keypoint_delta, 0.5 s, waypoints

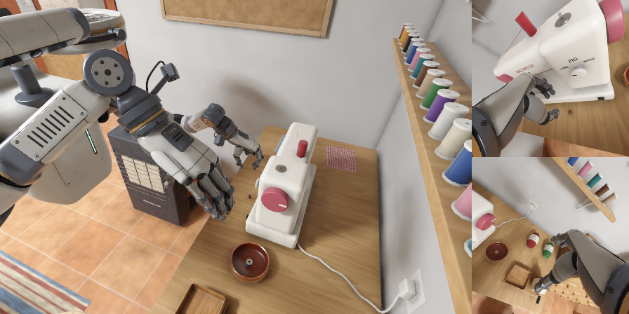R -61 321 301, 0 100 0, 92 0 -39, 96, tips 15 -12 123, 21 106 124, 4 106 125, -13 107 122, -28 104 102. L 52 571 666, 5 100 -1, -100 5 -3, 31, tips 15 -24 124, 24 -70 125, 6 -70 125, -10 -40 66, -21 -39 59. Camera 774, 1 63 78, 100 -2 0

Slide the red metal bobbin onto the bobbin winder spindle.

R500500500 L503656529498499487500499521t500500500i500500500m500500500r500500500l500500500
